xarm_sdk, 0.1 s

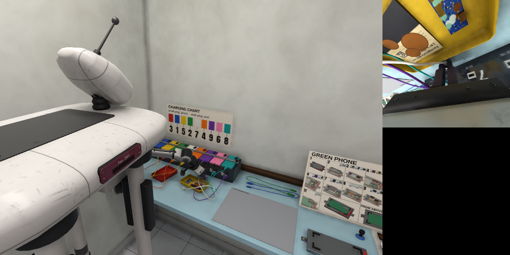R 754 -182 21, 45 -36 -82, 63 78 0, 7. Base. Camera -324 -475 752, 89 31 -34, 34 -94 2
arm.set_servo_cartesian([753.7, -182.4, 21.3, 179.8, 35.0, 140.8])
arm.set_gripper_position(53)
base.move(0.0, 0.0, 0.0)

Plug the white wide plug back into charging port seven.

arm.set_servo_cartesian([753.7, -182.4, 25.4, 179.8, 35.0, 140.8])
arm.set_gripper_position(0)
base.move(0.2, 0.0, 0.0)
